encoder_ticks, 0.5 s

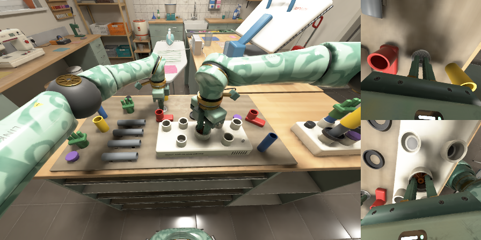R joints 115 29 -104 110 -108 96 -70, 441 -94 87, 0 0 -100, -87 -50 0, 22. L joints 101 1 -105 37 -108 99 -86, 641 78 32, 0 0 -100, 100 0 0, 11. Torso joints 292. Base. Camera 165 -3 428, 69 -2 -72, -3 -100 0
3355,2372,864,3296,823,3135,1249,22,3193,2056,855,2464,822,3178,1073,11,292,0,0,2048

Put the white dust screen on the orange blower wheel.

3382,2378,875,3295,842,3157,1232,19,3219,2060,854,2476,826,3202,1068,8,292,0,0,2048
